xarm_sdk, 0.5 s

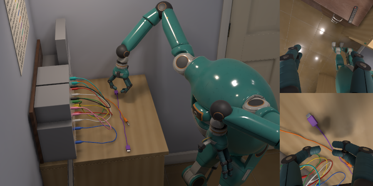R 305 -512 64, 16 3 -99, -61 79 -8, 26, tips 0 -22 129, 12 21 131, -12 21 131. L 366 311 262, 0 0 -100, 0 -100 0, 126, tips 0 75 145, 12 -74 147, -12 -74 147. Base. Camera 1128 1046 1305, -43 -69 -58, -85 53 -1
right.set_servo_cartesian([305.2, -512.1, 63.7, -175.4, 8.3, -141.8])
right.set_gripper_position(173)
right.move_thumb(0.0, -21.8, 129.5)
right.move_index(11.5, 21.2, 130.7)
right.move_middle(-11.5, 20.8, 130.6)
left.set_servo_cartesian([365.6, 311.2, 261.6, 179.9, -0.1, 0.1])
left.set_gripper_position(850)
left.move_thumb(0.0, 75.1, 145.4)
left.move_index(11.5, -74.0, 146.6)
left.move_middle(-11.5, -74.0, 146.6)
base.move(0.0, 0.0, 0.0)

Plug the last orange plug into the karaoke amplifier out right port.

right.set_servo_cartesian([333.6, -377.0, 54.8, -180.8, 9.1, -111.5])
right.move_thumb(0.0, -21.7, 129.7)
right.move_index(11.5, 21.3, 130.7)
right.move_middle(-11.5, 21.4, 130.5)
left.set_servo_cartesian([365.8, 311.1, 261.4, 179.9, -0.1, 0.1])
